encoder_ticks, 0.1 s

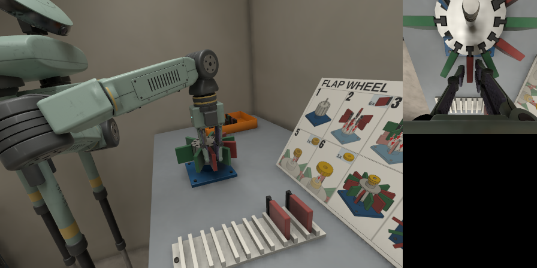R joints 92 106 -72 118 -67 98 -60, 571 -195 103, 0 -1 -100, 100 1 0, 22. Torso joints 618. Base. Camera 464 -685 349, 16 93 -34, 97 -22 -14
3092,3254,1231,3389,1280,3164,1362,22,618,0,0,2048

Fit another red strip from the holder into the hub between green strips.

3091,3266,1249,3375,1297,3178,1359,22,618,0,0,2048
